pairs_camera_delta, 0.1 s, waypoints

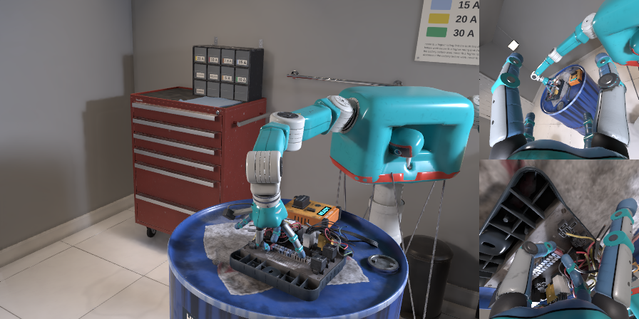R 72 195 1010, 10 84 53, 58 -48 65, 15, tips 0 -15 123, 94 0 110, 0 14 121, -82 0 118. L 708 -120 1112, -99 2 16, 15 -33 93, 126, tips 0 73 123, 73 0 123, 0 -73 123, -73 0 123. Camera 1397, 4 -95 -30

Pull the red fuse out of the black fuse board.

R: position x=+0 y=+8 z=+3 rotation rx=+0.9 ry=+0.2 rz=+1.1 grip=+6 thumb thumb_x=+0 thumb_y=+0 thumb_z=+0 index index_x=+2 index_y=+0 index_z=-2 middle middle_x=+0 middle_y=+7 middle_z=+2 ring ring_x=+7 ring_y=-1 ring_z=+4 | L: position x=-1 y=+1 z=-1
